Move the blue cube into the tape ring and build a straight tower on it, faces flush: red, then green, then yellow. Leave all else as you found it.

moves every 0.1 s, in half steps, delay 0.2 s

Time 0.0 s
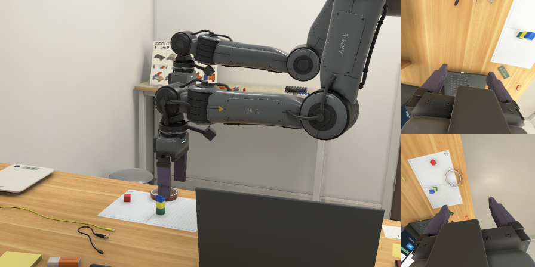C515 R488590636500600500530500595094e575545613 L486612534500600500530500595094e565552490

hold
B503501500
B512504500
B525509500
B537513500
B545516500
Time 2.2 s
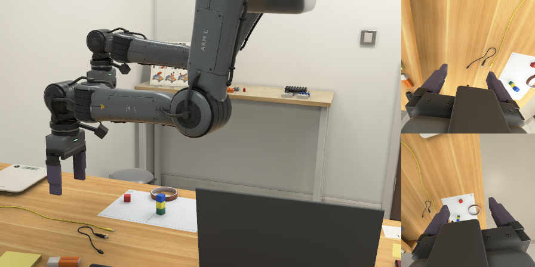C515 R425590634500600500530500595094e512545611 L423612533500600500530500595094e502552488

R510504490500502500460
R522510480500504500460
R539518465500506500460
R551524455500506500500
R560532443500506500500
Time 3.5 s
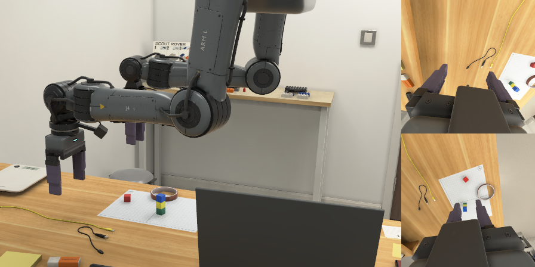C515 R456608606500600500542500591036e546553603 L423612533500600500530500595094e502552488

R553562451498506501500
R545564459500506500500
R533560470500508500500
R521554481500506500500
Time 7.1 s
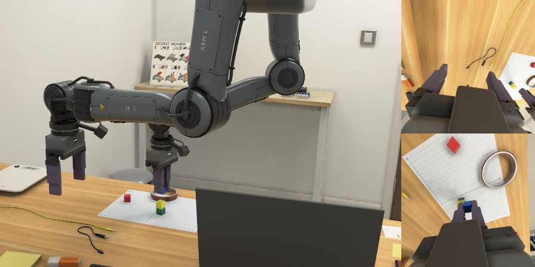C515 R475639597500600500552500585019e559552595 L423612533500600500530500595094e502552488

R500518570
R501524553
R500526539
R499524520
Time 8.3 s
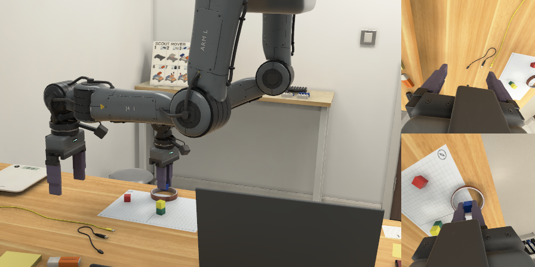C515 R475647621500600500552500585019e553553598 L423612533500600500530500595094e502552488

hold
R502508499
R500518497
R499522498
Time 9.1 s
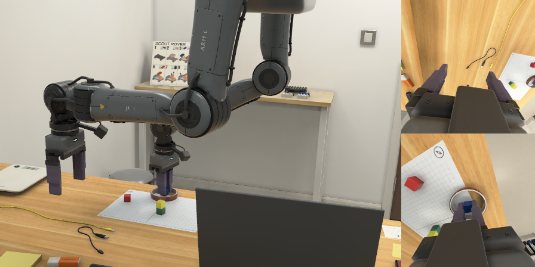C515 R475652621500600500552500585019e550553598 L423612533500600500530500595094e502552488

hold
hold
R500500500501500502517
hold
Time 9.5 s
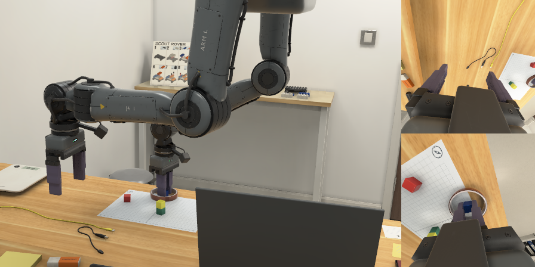C515 R475653621500600500552500585019e550553598 L423612533500600500530500595094e502552488

R500500500500500500500
hold
hold
hold
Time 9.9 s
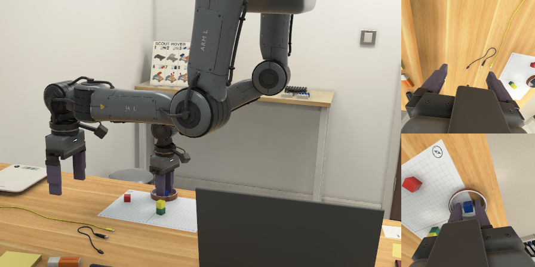C515 R475653621500600500552500585036e550553598 L423612533500600500530500595094e502552488

hold
R500488500
R497474500
R483462493500490500500
R461456483500478500500
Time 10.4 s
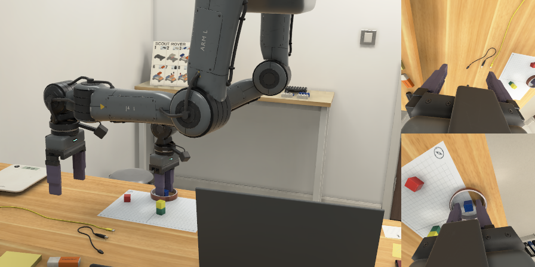C515 R474650620500600500552500585036e552553598 L423612533500600500530500595094e502552488

R436466474500466500500
R419480468500458500500
R421492467500456500500
R431500470500456500500
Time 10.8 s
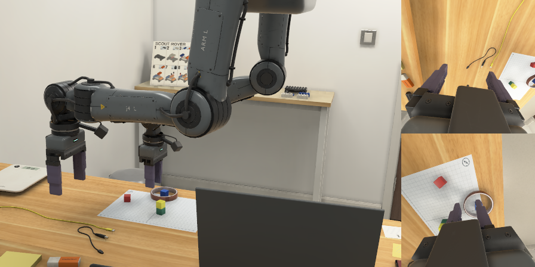C515 R462643615500600500530500595036e544553601 L423612533500600500530500595094e502552488

R445506477500458500500
R456512482500462500500
R473516489500472500500
R489516495498486501500
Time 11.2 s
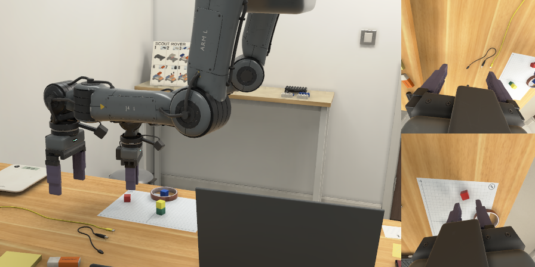C515 R449644610500600500498500600036e531551605 L423612533500600500530500595094e502552488

R500512500498494501500
hold
R500500500500500500500
hold
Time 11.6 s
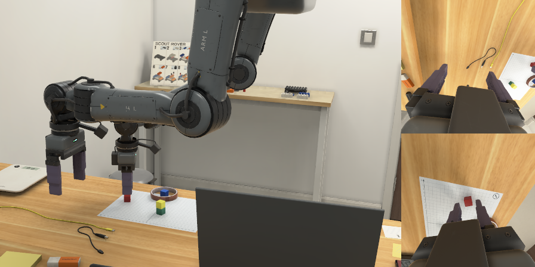C515 R447646609499600500491500600036e528551606 L423612533500600500530500595094e502552488

hold
R498516501
R498530501
R498530501
R500522500
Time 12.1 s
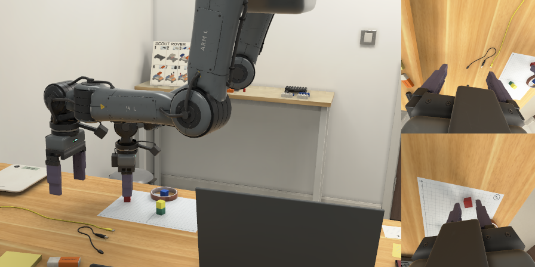C515 R447650610500600500491500600036e526550606 L423612533500600500530500595094e502552488

R500512500
hold
hold
hold
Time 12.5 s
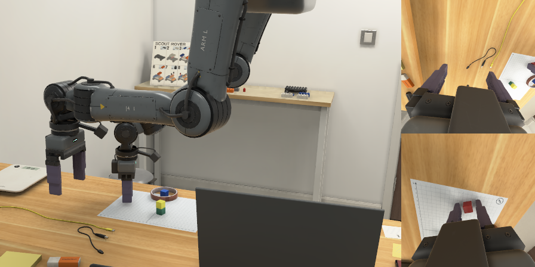C515 R447653610500600500491500600036e523549606 L423612533500600500530500595094e502552488

R500500500500500500477
hold
hold
hold
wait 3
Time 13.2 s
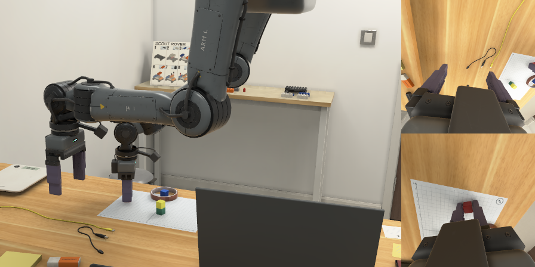C515 R447653610500600500491500600020e523549606 L423612533500600500530500595094e502552488

hold
R500498500500502500492
R502488499500504500500
R506476501499508498500
R527468511499520498500
R550464519500530500500
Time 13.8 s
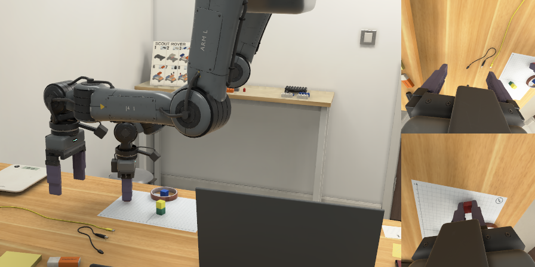C515 R447652610499600500492500600019e524550606 L423612533500600500530500595094e502552488

R570472527502536499500
R579480533502540499500
R575488531500542500500
R567496526500540500500
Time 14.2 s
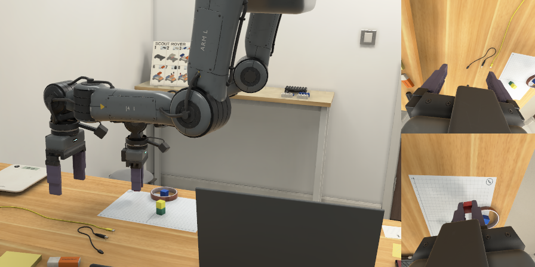C515 R457645613500600500513500599019e539552604 L423612533500600500530500595094e502552488

R554504521500538500500
R541508517500532500500
R524512510502522499500
R509516503502512499500
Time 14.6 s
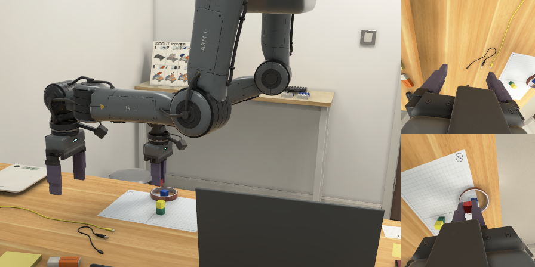C515 R471643619500600499543501590019e553553599 L423612533500600500530500595094e502552488

R501510502
hold
hold
hold
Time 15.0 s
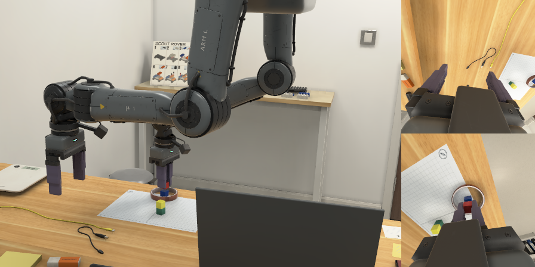C515 R475646620500600500552500585019e554553597 L423612533500600500530500595094e502552488

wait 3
R500506500
R498512501
R498510501
R500508500
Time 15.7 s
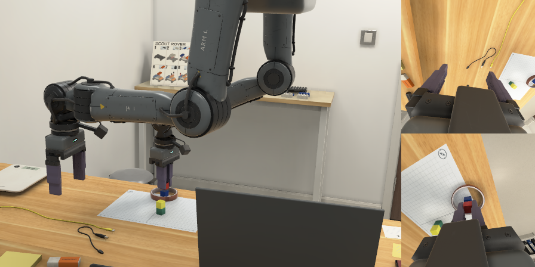C515 R475647621500600500552500585019e553553598 L423612533500600500530500595094e502552488

hold
hold
hold
R500500500500502500517
hold
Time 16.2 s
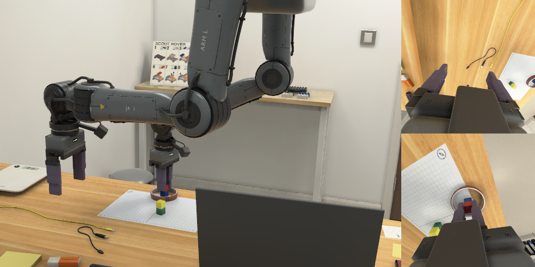C515 R475648621500600500552500585019e553553598 L423612533500600500530500595094e502552488

hold
hold
hold
hold
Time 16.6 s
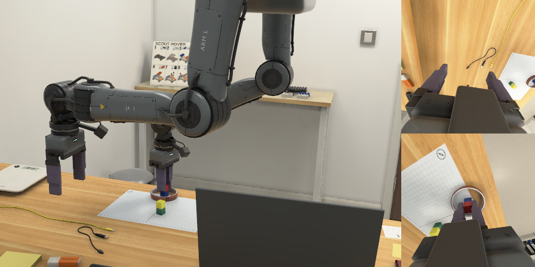C515 R475648621500600500553500585034e553553598 L423612533500600500530500595094e502552488

R500498500
R500486500
R500472497
R501462477
R501456453
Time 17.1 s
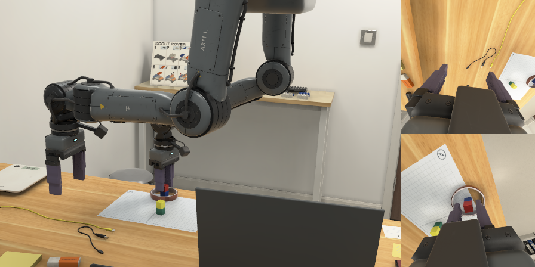C515 R475647621500600500553500585036e553553597 L423612533500600500530500595094e502552488

R502466426
R500480410
R499492408
R499500418
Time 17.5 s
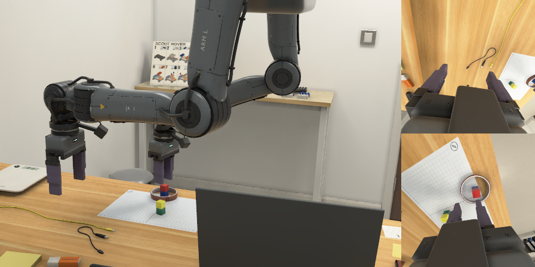C515 R475638608500600500553500585036e560552596 L423612533500600500530500595094e502552488

R499510435497498500500
R500514451
R500516468500500500500
R500518486
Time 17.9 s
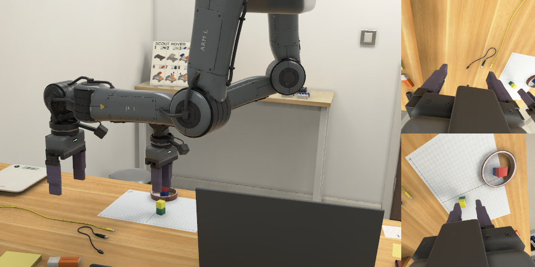C515 R475638593500600500553500585036e559552595 L423612533500600500530500595094e502552488

R499512498
R500504500
hold
hold
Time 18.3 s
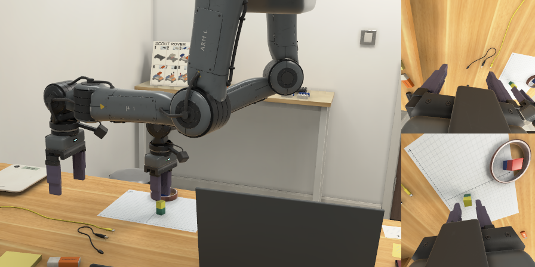C515 R475641588500600500553500585036e558552594 L423612533500600500530500595094e502552488

hold
R499516498500504500500
R500530497500506500500
R500530497500504500500
R500522500
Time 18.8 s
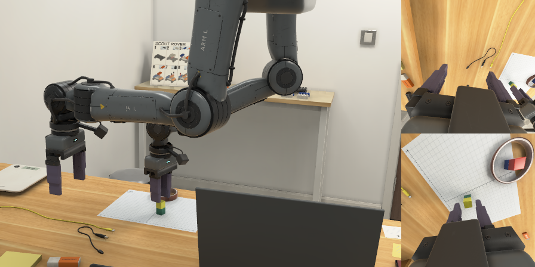C515 R475645588500600500555500584036e556552593 L423612533500600500530500595094e502552488

R500512500
hold
hold
hold
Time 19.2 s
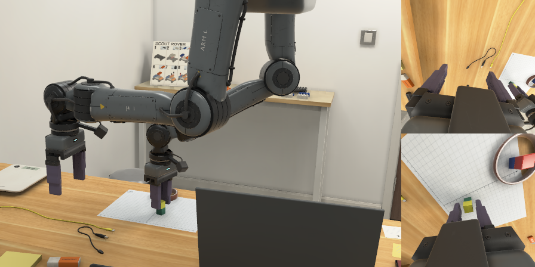C515 R475648588500600500555500583036e555552592 L423612533500600500530500595094e502552488

R500498500500500500477
hold
R500500500
hold
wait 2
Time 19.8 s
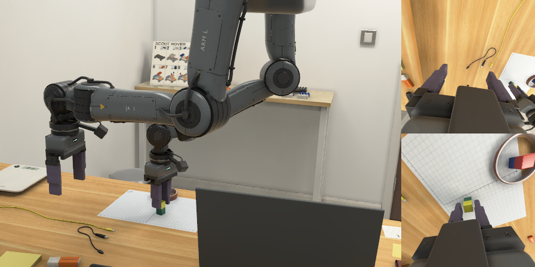C515 R475648588500600500555500583023e555552592 L423612533500600500530500595094e502552488

R501494502
R502484503500500500492
R510482518
R522486538
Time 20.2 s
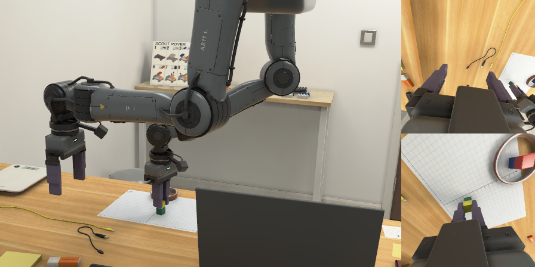C515 R475647588500600500555500583019e555552592 L423612533500600500530500595094e502552488

R532502549
R530518547
R520530532
R510532518
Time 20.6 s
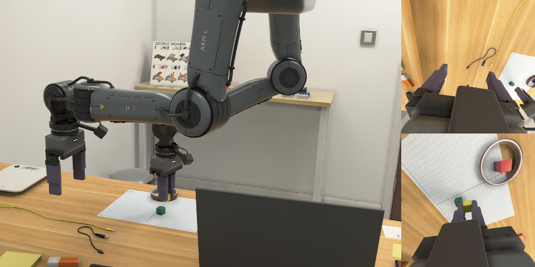C515 R479645595500600500555500583019e561552594 L423612533500600500530500595094e502552488

R503528508
R500520503
R500512500
hold
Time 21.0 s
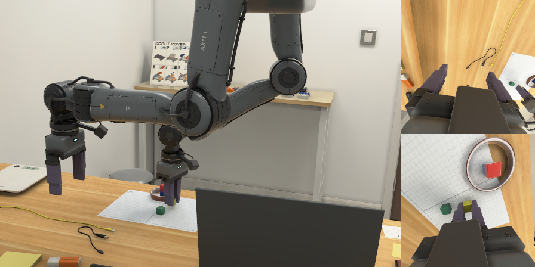C515 R482652600500600500555500583019e560552593 L423612533500600500530500595094e502552488

hold
hold
hold
R500500500500500500517
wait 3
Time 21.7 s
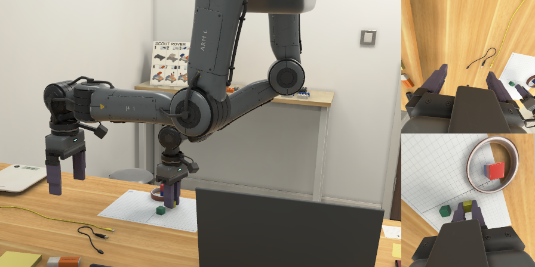C515 R482653600500600500555500583019e560552593 L423612533500600500530500595094e502552488

hold
R500500500
R500492500
R500476500
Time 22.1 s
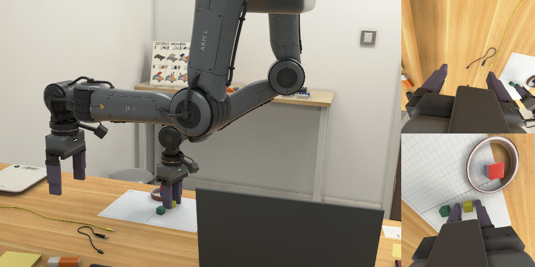C515 R482653600500600500555500583036e559552593 L423612533500600500530500595094e502552488

R494466487
R480464468
R471472455
R468486451
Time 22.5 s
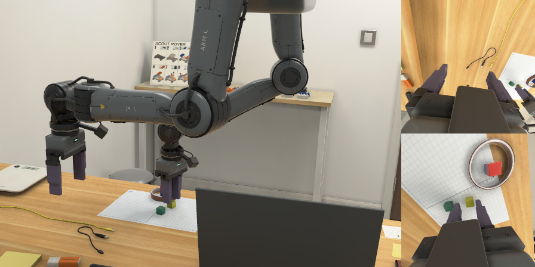C515 R481647598500600500555500583036e561552593 L423612533500600500530500595094e502552488

R475500461
R487510478
R496512491
hold
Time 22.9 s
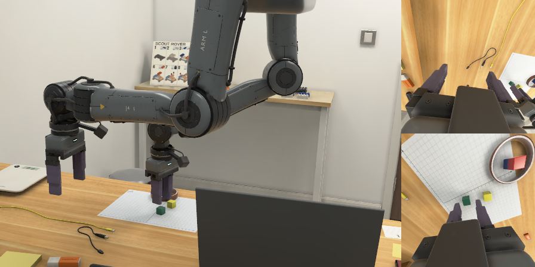C515 R475646588500600500555500583036e556552593 L423612533500600500530500595094e502552488

hold
hold
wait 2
R498516501500496500500
R498530501500492500500
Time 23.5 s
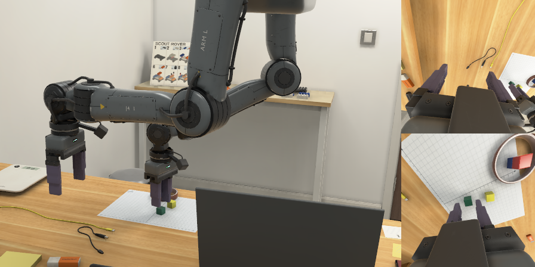C515 R475646588500600500555500583036e556552592 L423612533500600500530500595094e502552488

R498530501
R500522500
R500512500
hold
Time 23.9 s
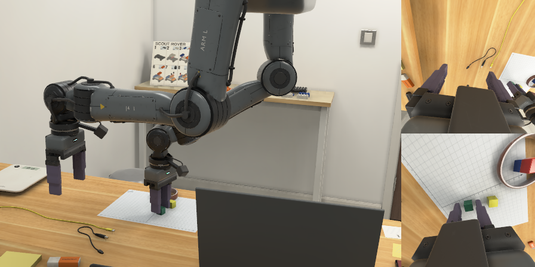C515 R475652588500600500552500585036e553552592 L423612533500600500530500595094e502552488

hold
hold
R503500500500500500477
hold
hold
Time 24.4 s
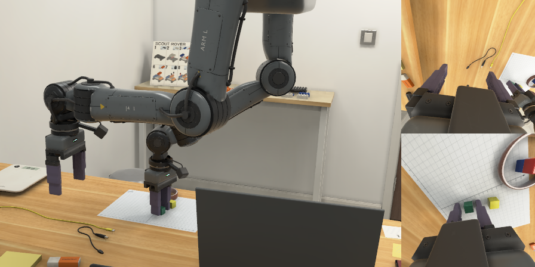C515 R474653588500600500552500585036e552552592 L423612533500600500530500595094e502552488

hold
hold
hold
R498498501
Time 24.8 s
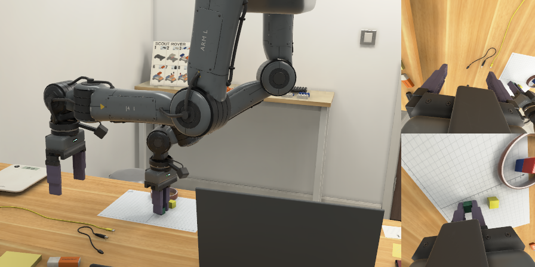C515 R475653588500600500552500585019e553552592 L423612533500600500530500595094e502552488

R498486501500500500492
R500472507
R501460529
R501452553
R499456576
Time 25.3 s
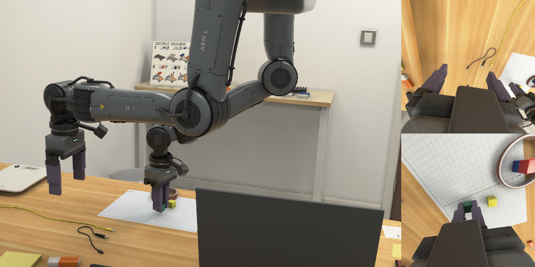C515 R475649590500600500552500585019e556552593 L423612533500600500530500595094e502552488

R500466588
R501476585
R501486575
R499494562
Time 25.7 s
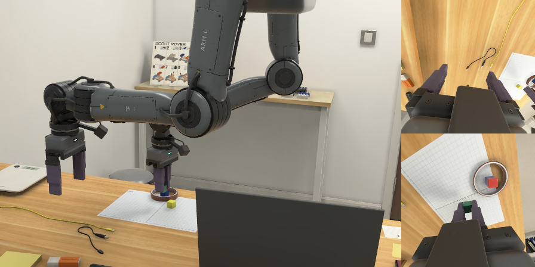C515 R475640604500600500552500585019e558552595 L423612533500600500530500595094e502552488

R500502549
R502510530
R500516514
hold
